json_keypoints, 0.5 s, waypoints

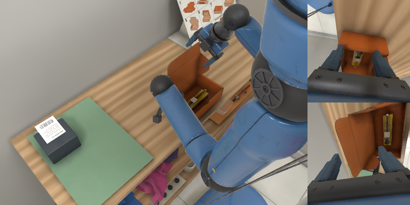R 482 -110 263, 47 5 -88, -88 -5 -47, 90. L 436 26 90, 3 -42 -91, 100 7 0, 70. Base. Camera 27 491 890, 48 -40 -78, -65 -76 -1
{"right": {"points": [425.5, -115.4, 368.4, 530.4, -107.0, 288.7, 433.6, -112.5, 236.7]}, "left": {"points": [432.9, 76.2, 198.4, 481.0, 29.0, 89.5, 391.6, 22.7, 89.5]}, "base": [0.0, 0.0, 0.000]}

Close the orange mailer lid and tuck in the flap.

{"right": {"points": [428.2, -89.0, 373.4, 535.6, -81.3, 297.1, 440.7, -88.2, 242.0]}, "left": {"points": [433.1, 76.0, 198.3, 481.4, 28.9, 89.4, 392.0, 22.6, 89.3]}, "base": [-0.1, 0.1, 0.000]}
